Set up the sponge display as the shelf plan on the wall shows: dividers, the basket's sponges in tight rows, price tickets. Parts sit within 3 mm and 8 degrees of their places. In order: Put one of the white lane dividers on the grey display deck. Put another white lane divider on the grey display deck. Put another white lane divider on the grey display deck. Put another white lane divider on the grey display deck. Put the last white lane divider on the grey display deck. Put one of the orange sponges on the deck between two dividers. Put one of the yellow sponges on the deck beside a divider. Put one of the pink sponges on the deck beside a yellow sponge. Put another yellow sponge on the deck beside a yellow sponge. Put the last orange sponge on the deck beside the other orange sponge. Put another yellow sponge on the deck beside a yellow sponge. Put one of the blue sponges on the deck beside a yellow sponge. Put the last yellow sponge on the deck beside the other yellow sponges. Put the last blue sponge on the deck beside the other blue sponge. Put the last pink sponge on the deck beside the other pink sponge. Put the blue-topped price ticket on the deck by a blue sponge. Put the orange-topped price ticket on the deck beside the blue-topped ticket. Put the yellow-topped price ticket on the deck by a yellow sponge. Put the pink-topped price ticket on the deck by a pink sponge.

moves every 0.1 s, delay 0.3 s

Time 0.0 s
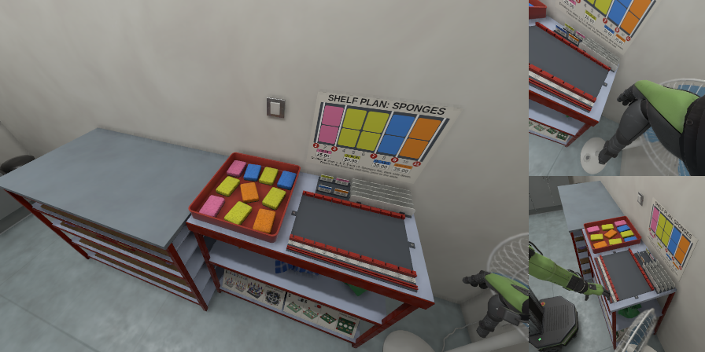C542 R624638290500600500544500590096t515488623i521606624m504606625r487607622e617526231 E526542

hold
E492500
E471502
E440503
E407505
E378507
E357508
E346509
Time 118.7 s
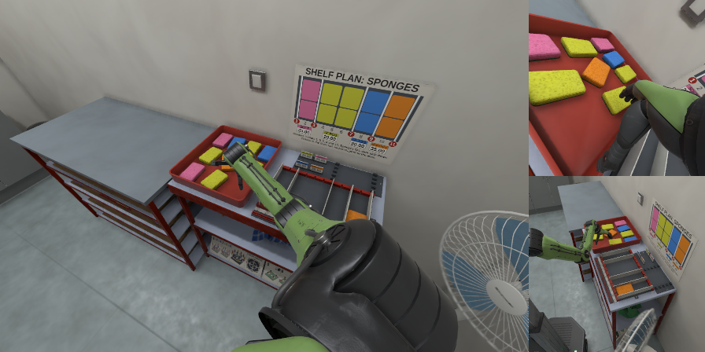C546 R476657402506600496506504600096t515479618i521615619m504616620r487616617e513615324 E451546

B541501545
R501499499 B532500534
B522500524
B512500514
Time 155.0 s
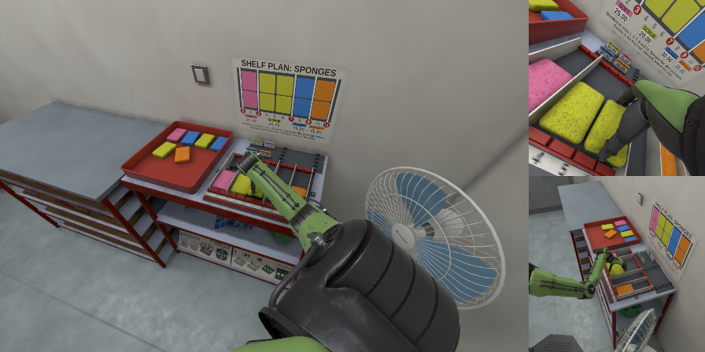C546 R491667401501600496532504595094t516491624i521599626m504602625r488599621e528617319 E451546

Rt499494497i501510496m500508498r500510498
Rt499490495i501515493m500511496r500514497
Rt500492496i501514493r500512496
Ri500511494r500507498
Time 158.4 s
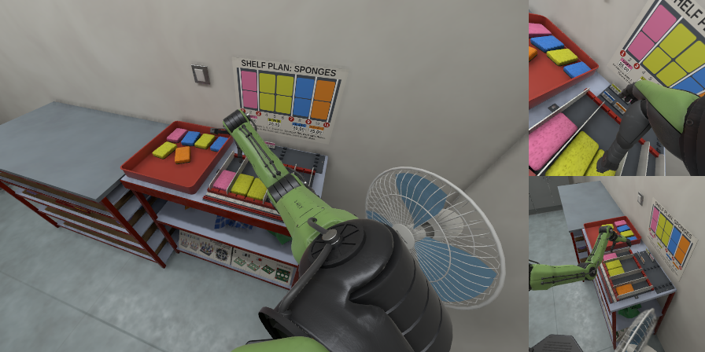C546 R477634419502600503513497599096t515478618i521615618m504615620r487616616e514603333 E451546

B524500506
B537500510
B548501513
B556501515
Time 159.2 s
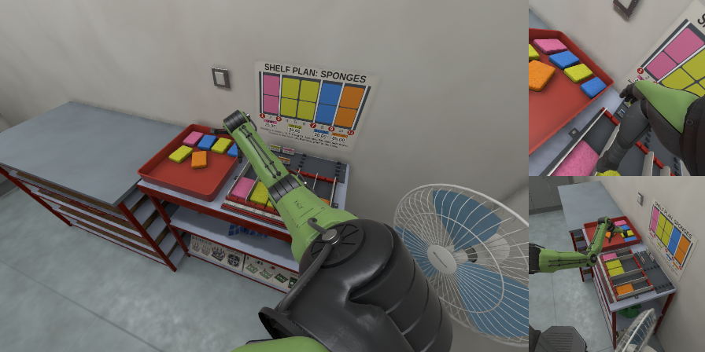C546 R477634419501600503513497599096t515478618i521615618m504615620r487616616e517603330 E451546

B559501515
B551501513
B541500510
B530500507
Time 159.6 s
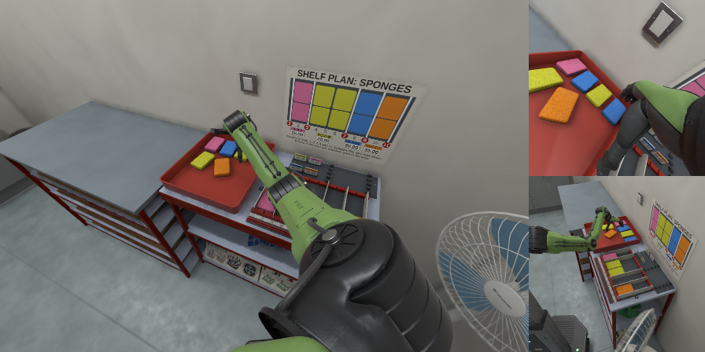C546 R477635419502600503513497599096t515478618i521615618m504615620r487616616e517603330 E451546

B517500504
hold
hold
hold
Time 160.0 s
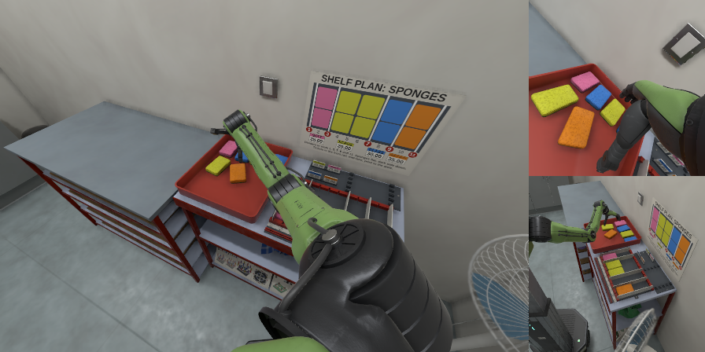C546 R477635419502600503513497599096t515478618i521615618m504615620r487616616e516603331 E451546

hold
hold
hold
R500503500e500504500
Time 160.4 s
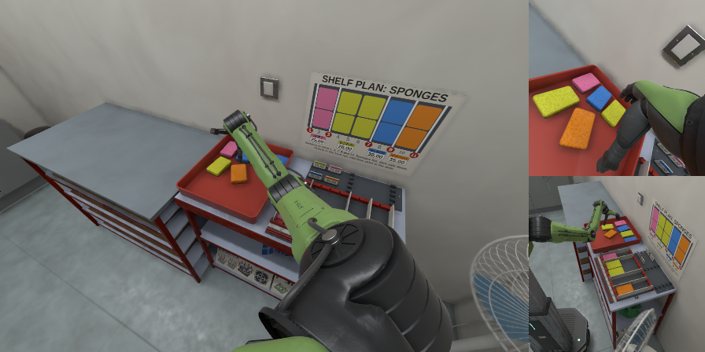C546 R477634419501600503513497599096t515478618i521615618m504615620r487616616e513603333 E451546

R501510499e500511500
R500518500e500518500
R500525500e500522499
R499526500e500523499
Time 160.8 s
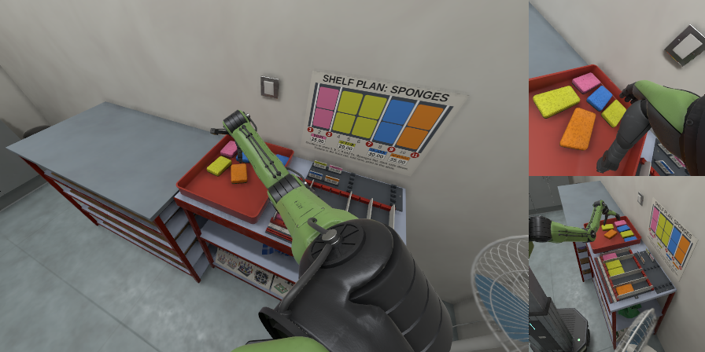C546 R477634419502600503513497599096t515478618i521615618m504615620r487616616e514602333 E451546

R500525500e500523499
R500522500e500522500
R500521500e500522500
R500522500e500522500
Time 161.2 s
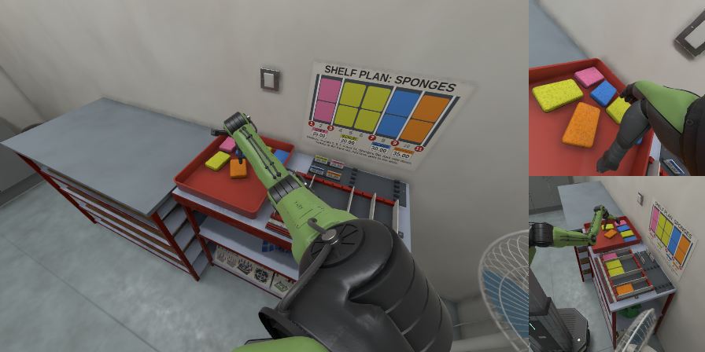C546 R477636419502600503513497599096t515478618i521615618m504615620r487616616e514602332 E451546

R500521500e500522500
R500517499e500521501
R500510499e500516501
hold
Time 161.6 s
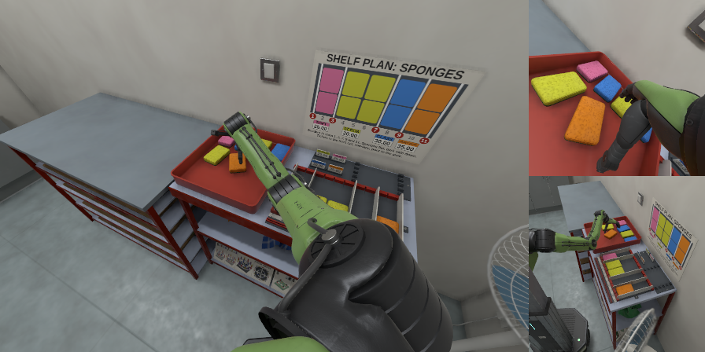C546 R477636419501600503513497599096t515478618i521615618m504615620r487616616e514603332 E451546

hold
hold
R500501500
hold
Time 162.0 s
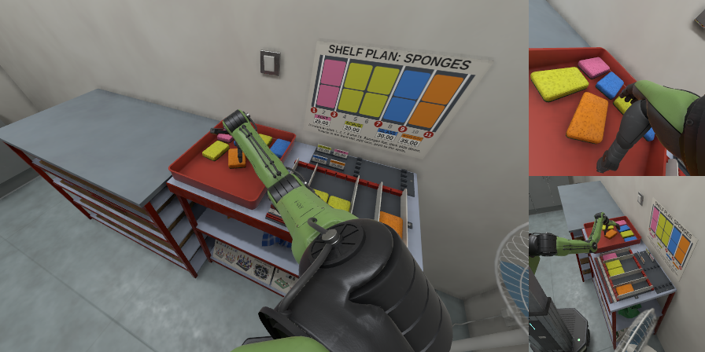C546 R477634419502600503513497599096t515478618i521615618m504615620r487616616e514603333 E451546

R497496502500498500500t500502500m500499500r500498501
R492487505499495498500t500504502i500498501
R486483508498491497500t500501500i501500500
R481489509498487495500t500502501i500499500
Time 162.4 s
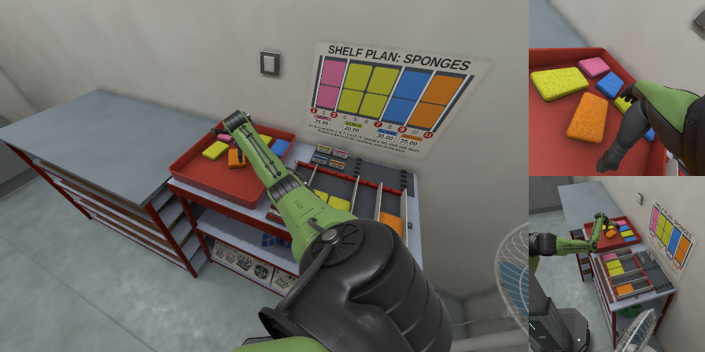C546 R477634419502600503513497599096t515478618i521615618m504615620r487616616e514603333 E451546

R482500507499486495500i500499500
R487508505499490496500
R493510503499494498500
R496506502t500501500
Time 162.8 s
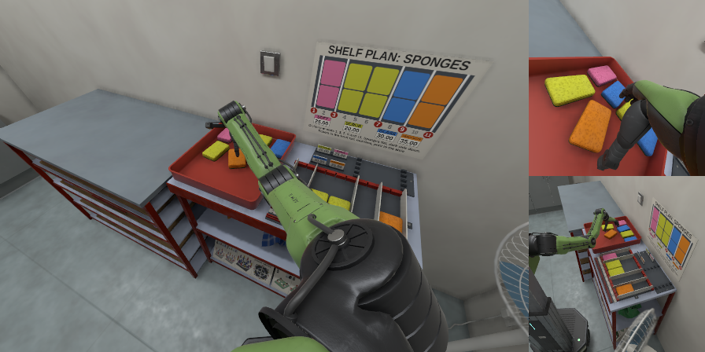C546 R471629422507600501498499600096t515481619i521614619m504615620r487614617e508598335 E451546

R498503500
R499501500
hold
hold
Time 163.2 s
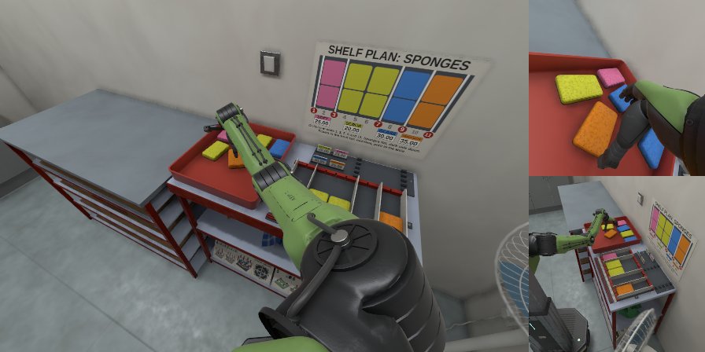C546 R468633423509600500490500599096t515483619i521613619m504615620r487614617e504595336 E451546

R498503501500499500500
R496508502500499501500
R494515503501500502500
R494520503501500503500
R497522502500500502500
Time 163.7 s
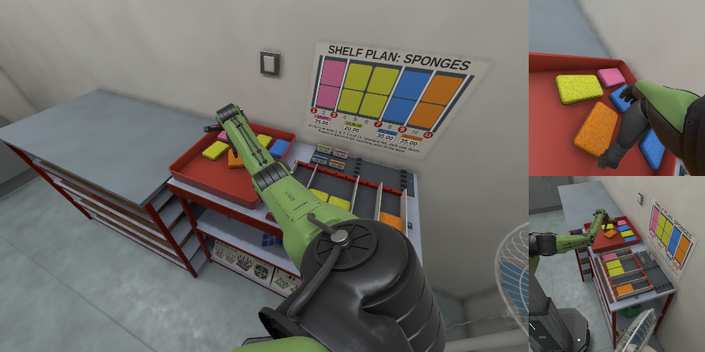C546 R468633423509600501490500599096t515483619i521613619m504615620r487614617e504595336 E451546

R499521501
R500518500500500501500
R500516499
R500512500
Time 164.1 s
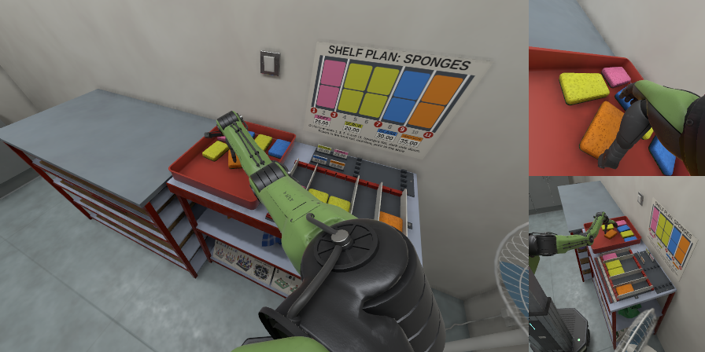C546 R466641425506600501489500599096t515483619i521613619m504615620r487614617e502595335 E451546

R500507500
R500503500
hold
hold
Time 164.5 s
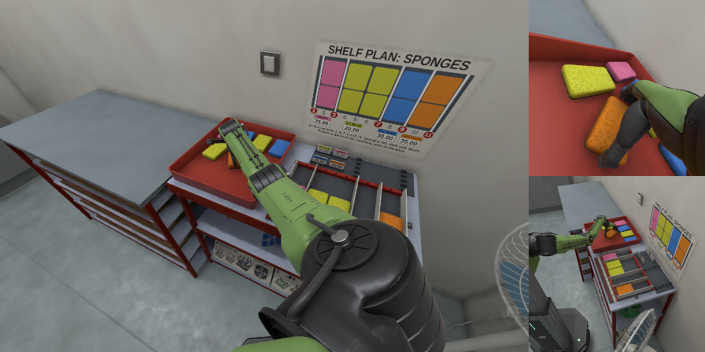C546 R466647425505600501489500599096t515483619i521613619m504615620r487614617e502596335 E451546

Rt500499501i500500501m500498502r500497502
Rt500506504i500492505m500490505r500495503
Rt500506504i500491506r500495503
Rt500504502i500495503m500495503r500495503
Rt500503501i500497501m500501500r500494502
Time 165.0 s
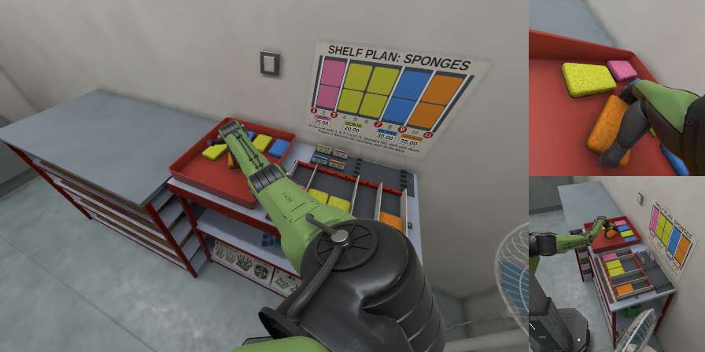C546 R466648425505600501489500599096t515483619i521613619m504615620r487614617e502596335 E451546

Rt500506502m500499500r500494501
R500500500
R500497500
R500492500
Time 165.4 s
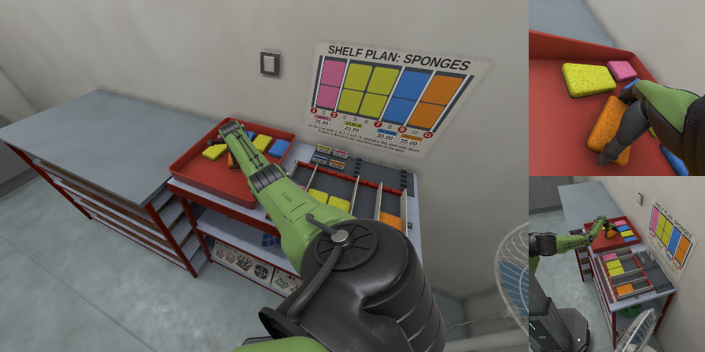C546 R466648425505600501489500599096t515486622i521607623m504608625r487607622e501596335 E451546

R499482500
R499473500500500499500t500504501i500498501m500499501r500498500
R500464500500500499500
R500461500r500498500
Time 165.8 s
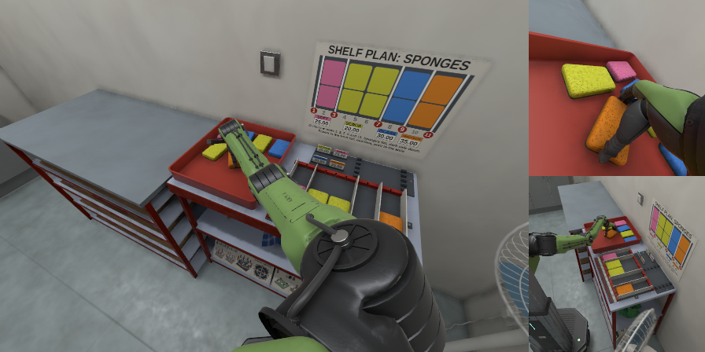C546 R466647425505600501489500599096t515489623i521606624m504607625r487604622e502596335 E451546

R500466499500500499500t500504501i500496501m500497500r500496500
R500475499t500503501i500497501
R500487500
Rt500504501i500497501m500497500r500496500
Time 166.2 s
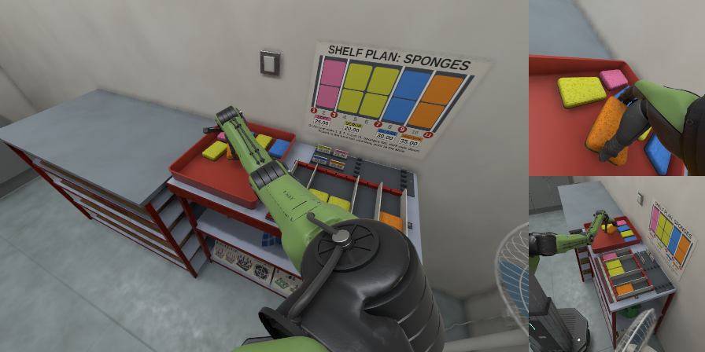C546 R466633425506600501489499599096t515490624i521605624m504606625r487603621e502594336 E451546

Rt500504501i500498501
Rt500503501
hold
hold
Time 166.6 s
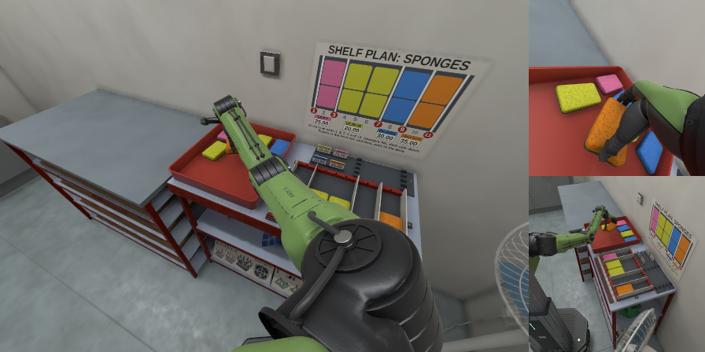C546 R466627425507600501489500599096t515490624i521603625m504604625r487600621e502592337 E451546

B498500497
B490500488
B478501474
R504498498 B465501459
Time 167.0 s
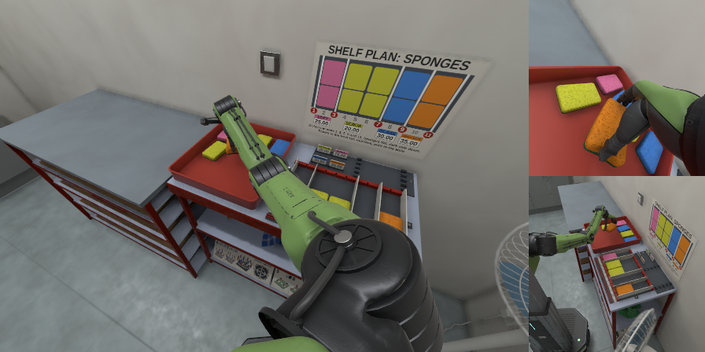C546 R466627425507600501489500599096t515491624i521602625m504602625r487598621e502592337 E451546

B454502446
R503497498 B445503436
B439504428
B435504425
